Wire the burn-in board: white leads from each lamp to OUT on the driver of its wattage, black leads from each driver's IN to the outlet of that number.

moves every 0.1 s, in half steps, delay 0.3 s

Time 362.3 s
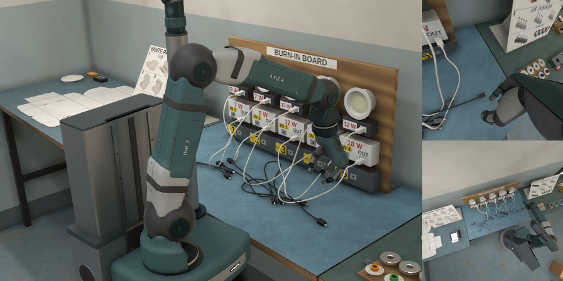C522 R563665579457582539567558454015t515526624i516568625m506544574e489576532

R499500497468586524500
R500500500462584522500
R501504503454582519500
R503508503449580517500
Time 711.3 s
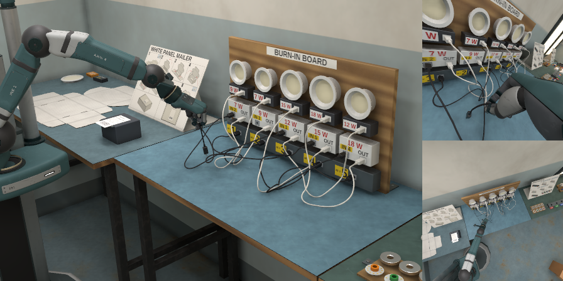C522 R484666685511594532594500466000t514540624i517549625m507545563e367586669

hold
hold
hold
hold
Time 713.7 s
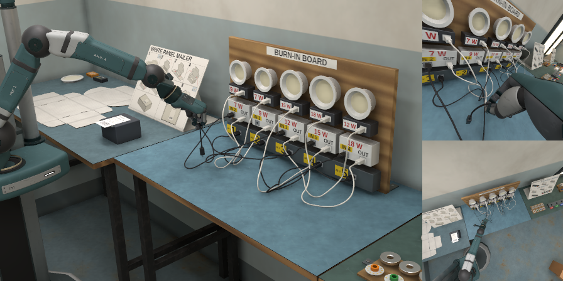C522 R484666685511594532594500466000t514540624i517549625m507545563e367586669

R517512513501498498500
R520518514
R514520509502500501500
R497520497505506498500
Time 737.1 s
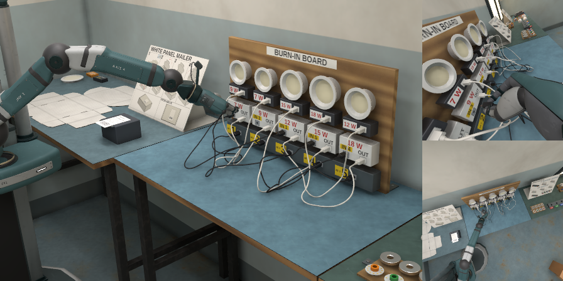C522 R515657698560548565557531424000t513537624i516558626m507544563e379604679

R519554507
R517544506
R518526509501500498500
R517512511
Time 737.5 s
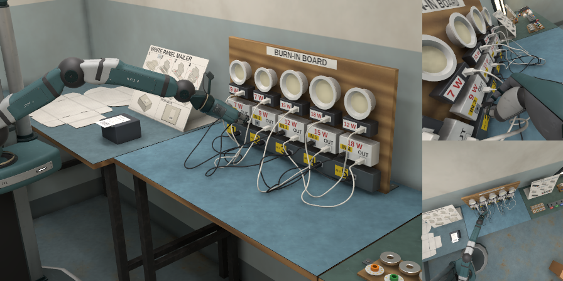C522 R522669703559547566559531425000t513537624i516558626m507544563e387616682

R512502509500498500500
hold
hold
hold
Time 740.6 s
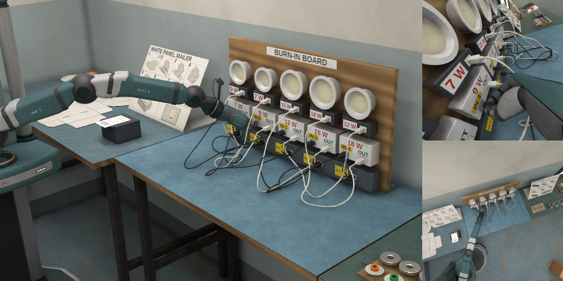C522 R529675708556549567560531427000t513538624i516558626m507545563e393629684

R500502513
hold
hold
R502500511
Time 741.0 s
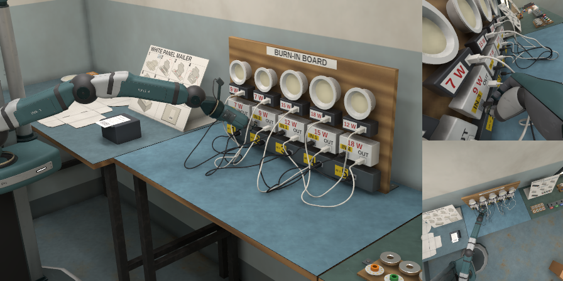C522 R529675708556549567560531427000t513538623i516559626m507545563e393629684

hold
hold
R500500511
hold
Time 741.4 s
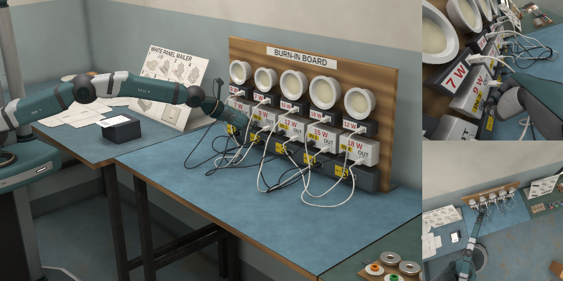C522 R529675708556549567560532427000t513538623i516559626m507545563e393629684

hold
R501502513
R503504516498498499500
R504504518
R506504519500498500500
R508502520
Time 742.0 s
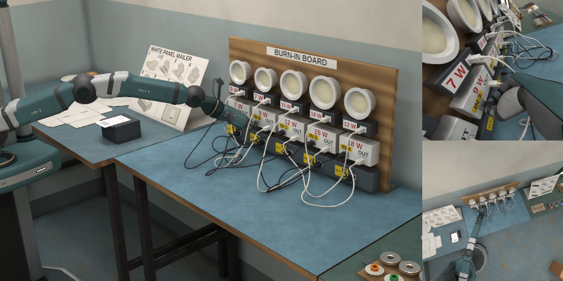C522 R529675708556549567560531427000t513539623i516559626m507545563e393629684

R508502520
hold
R504504518
hold
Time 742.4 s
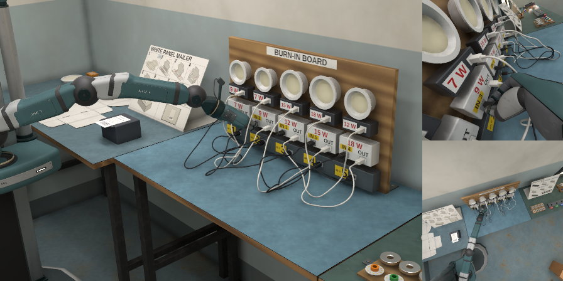C522 R530675709555549567561531427000t512539623i516559626m507545563e394631684

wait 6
R500502511t502515495i503482494
R500500504t499500500i500499500
R498500499t500498500i500502500
R495498496500500500500t500496500i499504500
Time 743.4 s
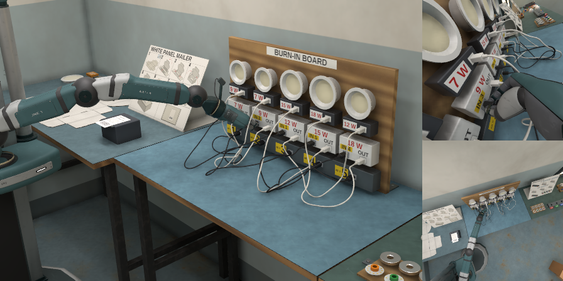C522 R530675709555549567561531427000t513539623i516559626m507545563e394632684

R493494491t501490500i499509499m500500502
R488488485500502500500t502489500i500508498m500499506
R481484476500502500500t502492501i500505499m500499504
R476480472500504500500i500500499m500498505
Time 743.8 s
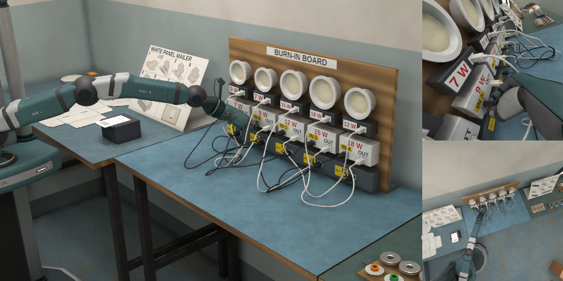C522 R530675709555549567561531427002t513537624i515562627m507545563e394631684

R482484480i500498500m500499504
Rm500499504
R499500502
R501500503m499500502
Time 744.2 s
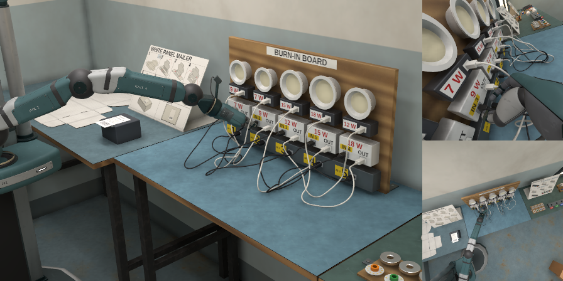C522 R526672705557549566559531426016t515526624i515569625m507544568e391623682

hold
Rm500501502
hold
Rm500501501
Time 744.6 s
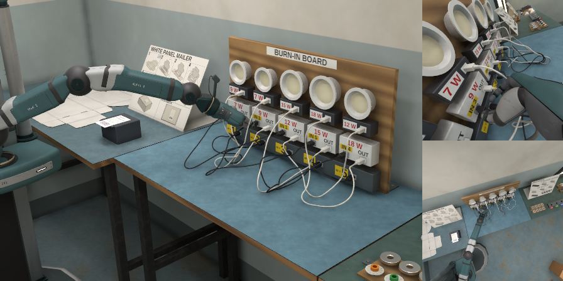C522 R526671704557549566559531426014t515526625i515568625m507543572e390622682

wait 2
R488472498t500504499i500498500
R476444495t501510497i501492498m500500498
R469416493502502501500t500504499i500497499m499500500
R467412492503502503500t501509498i501492498m500500498
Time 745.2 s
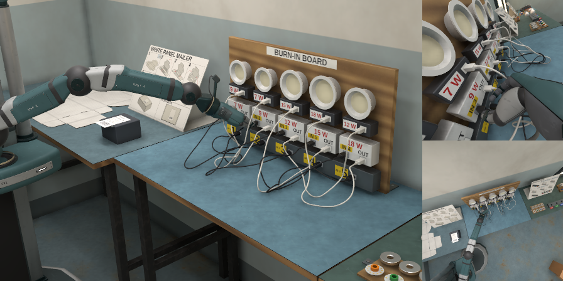C522 R526671704557549566559531426015t515526625i515568625m506544574e390622682

R445422492504504506500t501512497i501489497m500500497
R420444496506504507500t501513496i502488496
R403478502508504507500t499491502i499508502m500500502
R403510513507502509500
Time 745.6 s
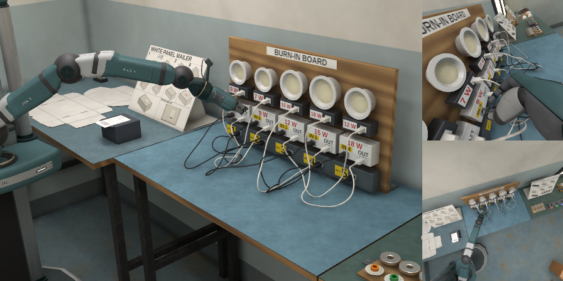C522 R520657702557549566558532425005t515533623i516562624m506544573e384611681

R423542529505500508500m500500502
R452562542504496506500m500500502
R490570545502496505500m500500501
R517564545502496505500
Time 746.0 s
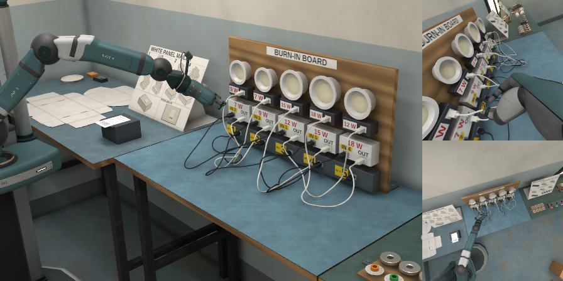C522 R500652703557548567554539425007t515531623i516564625m506544573e370595680

R538550535501496503500
R548540526
R553532519
R551530517
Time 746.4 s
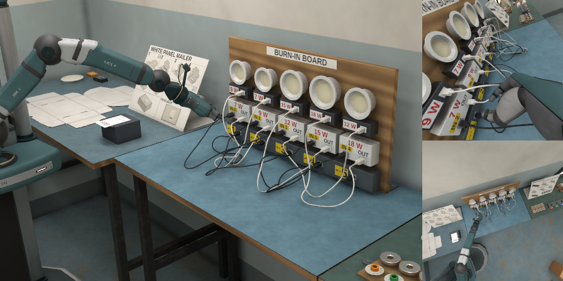C522 R499665712553549569555543428011t515528624i516566625m506544574e371596683

R546528513
R539526510500500500500
R527524508
R516522508501500498500
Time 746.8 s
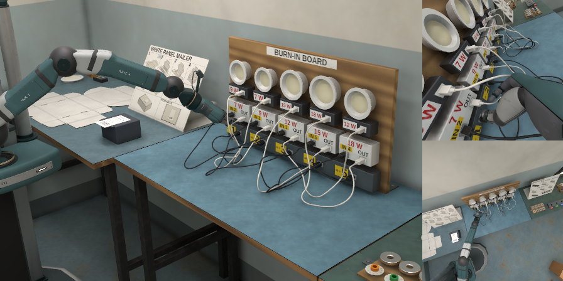C522 R508671716552549570555543428011t515528624i516566625m506544574e380606686

R509512505
R504504501
hold
hold
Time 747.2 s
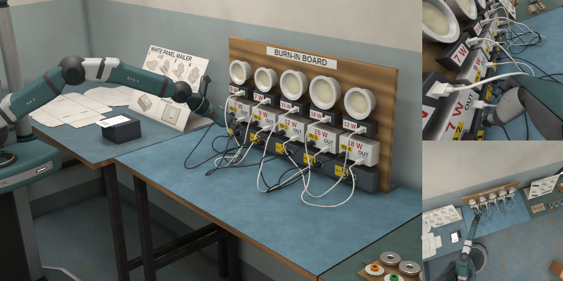C522 R515676718552548570556543429011t515528624i516566625m506544574e386614687

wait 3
Rt500504500i500497500
hold
Rt500504500i500497500
Rt500503500i500497500
Rt500503500i500497500
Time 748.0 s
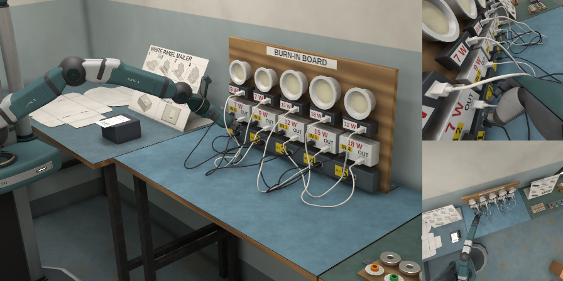C522 R515677718552548570556543429010t515529624i516565625m506544574e386615687

Rt500503500i500496500
Rt500499500i499500500
Rt501508498i501492498m500500499
Rt500501500i500498500m500500501
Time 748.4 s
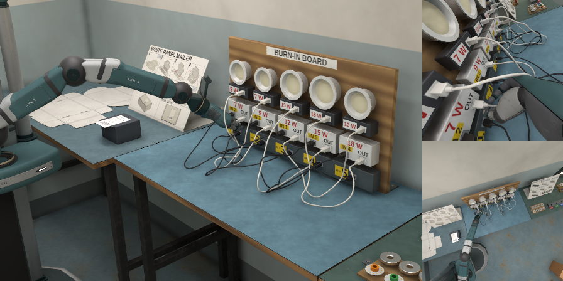C522 R515677718552548570556543429003t515534624i516561625m506544574e386615687

Rt501509497i502491497m500500499
Rt502519492i503482492m500500497
Rt500502499i500498499m500500499
Rt501509497i502492497m500500498
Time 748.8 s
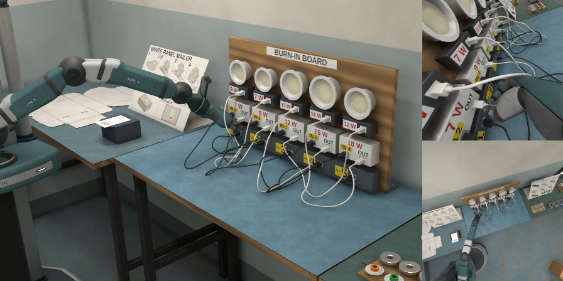C522 R515677718552548570556543429000t516539623i517554624m506544574e386615687

Rt502516494i503484494m500500497
hold
R499498497t501516494i502485494m500500497
R501498498t501514495i502487495m500500497
R504500501t500511496i501491496m500500497
R505500504t500508498i501494498m500500497
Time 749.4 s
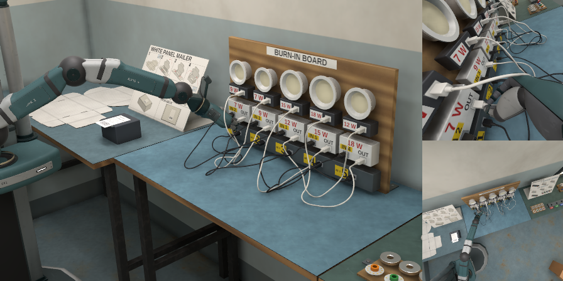C522 R515677718552548570556543429000t516539623i517553624m506544570e386615687

R504496506500498500500t500505499i500496499m500500497
R504496508t500504499i500498499
R505498508t500502500i500498500m500501499
R507502509t500501500i500499500m500500501
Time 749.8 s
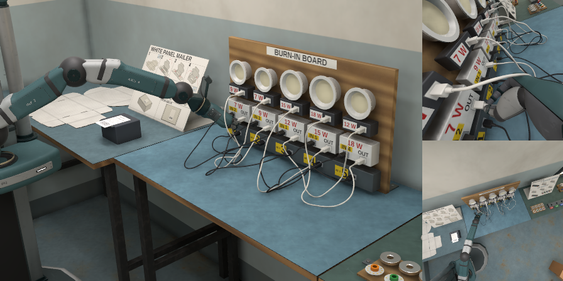C522 R515677718552548570556543429000t516539623i517554624m506544566e386616687

R507502511i500499500m500500503
R507500509t501498501i500502501m500499504
Rt501498501m500500505
R507500509i500501500m500500504
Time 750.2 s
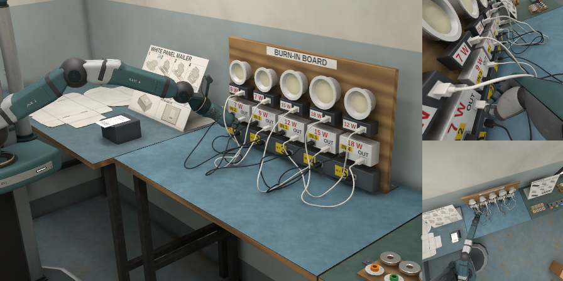C522 R516676719552549570556543429000t514539623i516554625m506544565e387616688

R507500511500498500500t501499500m500500503
R506500513
hold
hold
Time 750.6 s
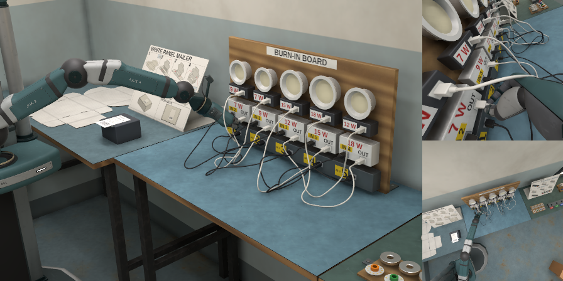C522 R516676719552549570556543429000t514539624i516555625m506544570e387617688

R507500509
hold
Ri500500501m500500501
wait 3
R504498506
R502498501501500498500t501497501i500504501m500500501
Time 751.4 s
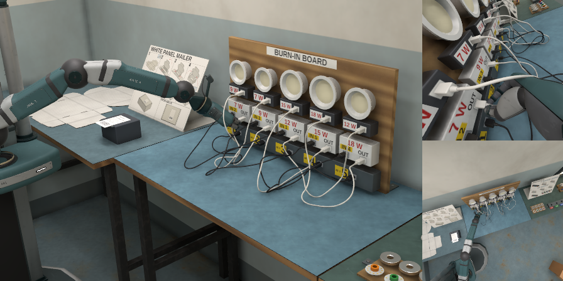C522 R516676720551549570556543429000t514538624i516554625m506544572e387617688

R499498497t501492501i499510501
R495496492t501489500i499513500m500500502
R492492488500502500500i499513500
R486490486t500495500
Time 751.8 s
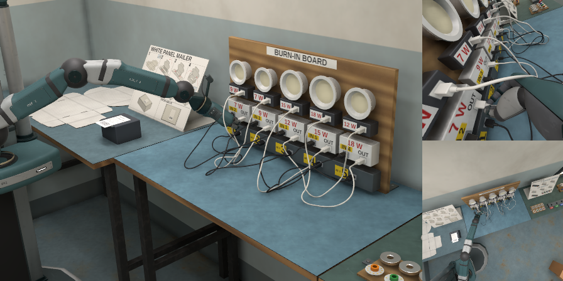C522 R516676719552549570556543429000t515536624i516554625m506544573e387617688

R473482486i500503500
R459472485
R444464484
R433456484500502500500
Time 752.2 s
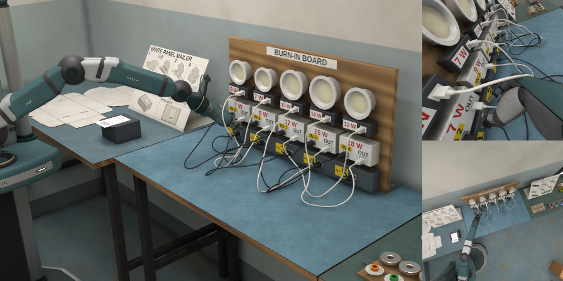C522 R514675717553549570556543429014t515527624i515568625m506544575e385614687

R427448477
R426438470499502502500
R438422466499504502500
R450408467500504500500
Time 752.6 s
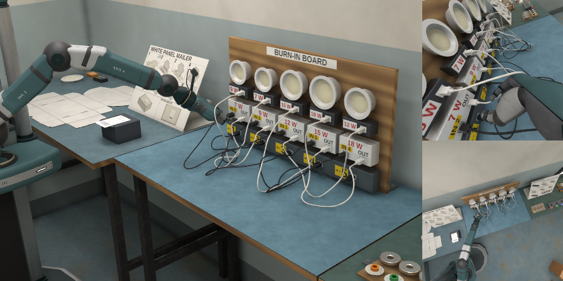C522 R502667713554548569555542428015t515526624i516568625m506544575e376602685

R466398466500504500500
R475398469499504502500
R486432480
hold
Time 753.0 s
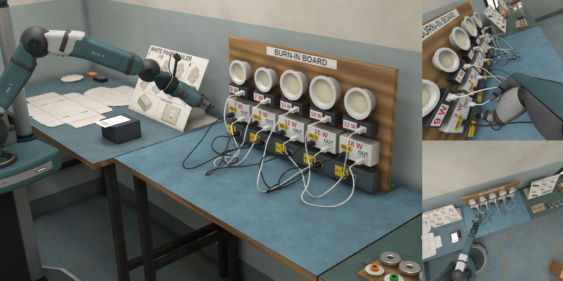C522 R490650706556548568553542427015t515526625i516568625m506544575e362589681

hold
R502500501
hold
hold
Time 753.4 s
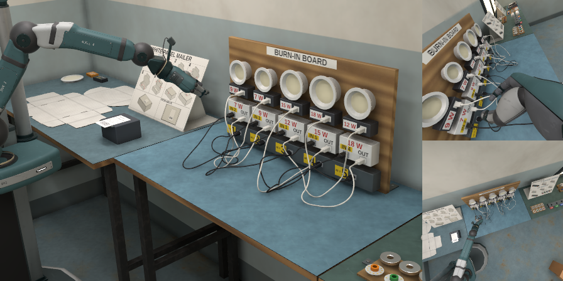C522 R488639702556549567552542426015t515526625i516568625m506544575e355585679

hold
B503500500
B514500500
B529500500
B544500500
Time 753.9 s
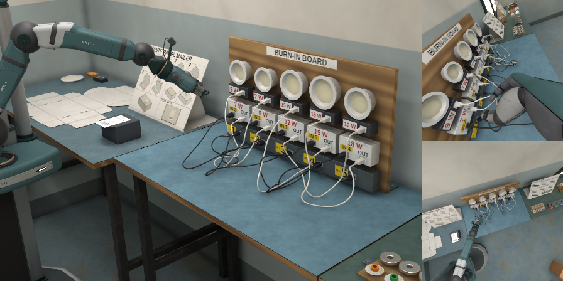C522 R488639702556549567552542426015t515526625i516568625m506544575e356585679

B554500500
B560500500
B561500500
B557500500
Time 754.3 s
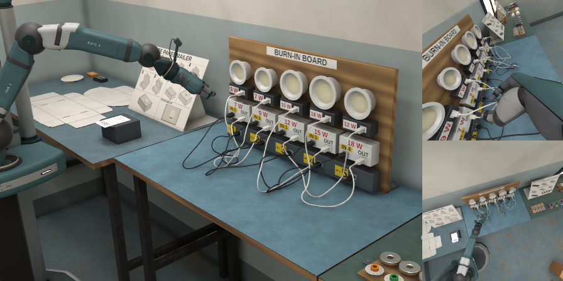C522 R493639697556549567552542426015t515526625i516568625m506544575e363585672

B549500500
B536500500
B522500500
hold
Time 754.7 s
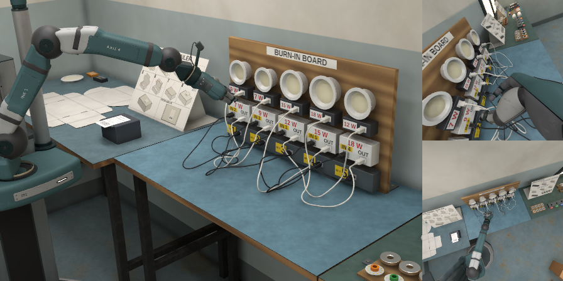C522 R513639678556549567552542426015t515526625i516568625m506544575e380585655

hold
hold
hold
hold
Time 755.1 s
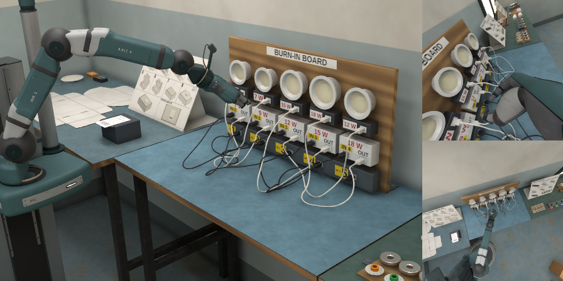C522 R520639671556549567552543426015t515526625i516568625m506544575e388585648

hold
R509546493498498499500t500503500i500497500
R520594486494498500500t500507499i500494499m500500499
R525622484492496499500t500502500i500497500
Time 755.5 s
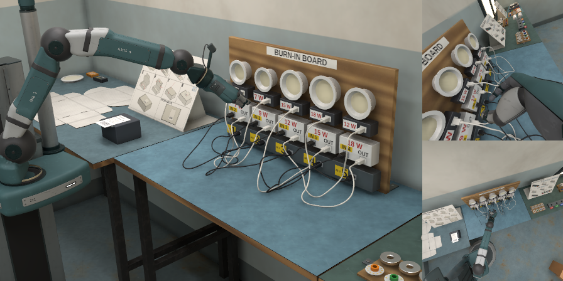C522 R520639671556549567552542426015t515526625i516568625m506544575e388585648

R525618486492496497500t501508498i501493498m500500499
R526610488494498498500t500498500i500501500m500500501
R531604492496498499500i499502501m500500501
R538592501496498499500
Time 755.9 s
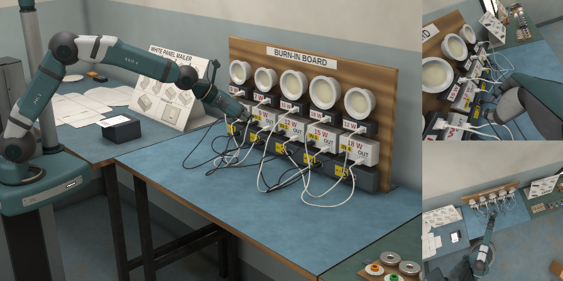C522 R523651669555551566553540425009t515530624i516564625m507544574e394589648

R543578510498498499500
R548566514500498500500
R550554514500498500500
R547540511
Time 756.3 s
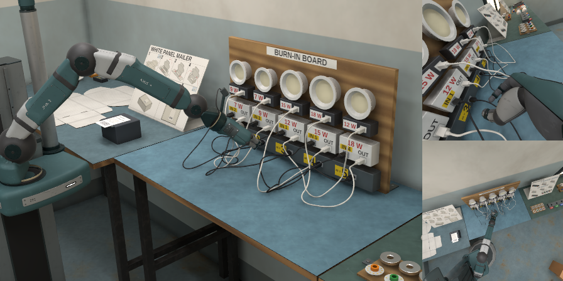C522 R529674668554553565555537425009t515530624i515565625m507544574e406598648

R544528508
R542518507
R540516506
R534514506
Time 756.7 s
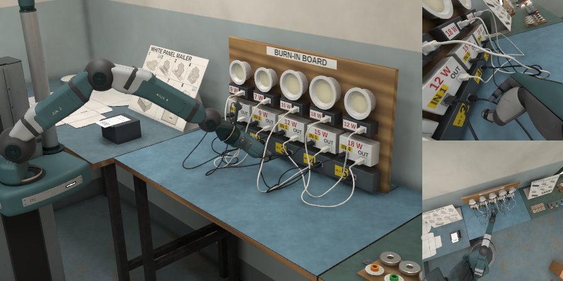C522 R540688671553553566556536425010t515529624i515565626m507544574e416610650

R528512504
R516504502
hold
hold
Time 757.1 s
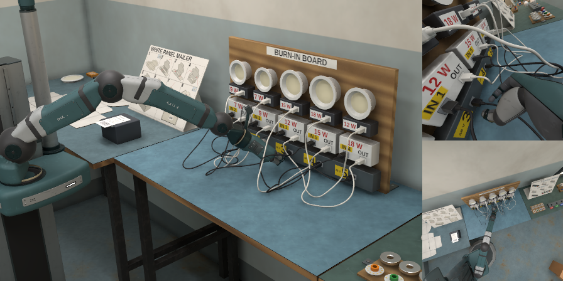C522 R548692673553553566556536426010t515529624i515565626m507544574e421620651

hold
hold
R500500500
hold
